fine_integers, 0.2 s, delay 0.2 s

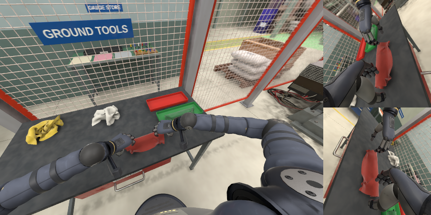R 446 -117 920, 24 -6 -97, 35 94 3, 56, tips 15 11 125, 21 82 126, 4 82 126, -12 83 121, -27 85 109. L 419 95 919, 21 12 -97, -57 82 -3, 56, tips 15 -11 124, 21 -82 126, 4 -82 125, -13 -83 121, -27 -84 109. Base. Head -15 45. Camera 129 -21 1479, 68 -18 -71, -26 -97 0
44589,-11660,91978,5203,28482,-240,5577,1498,1126,12470,2095,8194,12570,420,8212,12553,-1233,8280,12148,-2745,8458,10928,41857,9533,91938,-8709,27669,707,5610,1496,-1123,12414,2081,-8242,12559,393,-8224,12525,-1293,-8325,12117,-2748,-8430,10884,0,0,0,-2603,7859

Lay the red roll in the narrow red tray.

45969,-11495,92097,9262,28126,-386,5549,1505,1131,12472,2091,8214,12571,424,8218,12549,-1230,8299,12150,-2728,8458,10930,43382,9666,92094,-12610,26911,693,5597,1502,-1123,12415,2078,-8262,12559,396,-8230,12520,-1290,-8332,12113,-2745,-8448,10881,-1,-2,2,-2588,7867
